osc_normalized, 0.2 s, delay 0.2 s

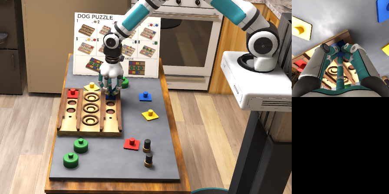R 614 -159 76, 0 0 -100, -15 99 0, 17, tips 0 -16 146, 16 -5 146, 10 14 147, -10 13 147, -15 -5 147. Base. Camera 668 1355 1033, -12 -83 -54, -99 8 9

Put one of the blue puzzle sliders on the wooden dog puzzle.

[0.000, 0.000, 0.000, 0.000, 0.000, 0.000, 0.72, 0.000, -0.025, -0.001, 0.019, -0.009, -0.002, 0.016, 0.016, -0.002, -0.018, 0.016, -0.003, -0.024, -0.010, -0.003, 0.000, 0.000, 0.000]
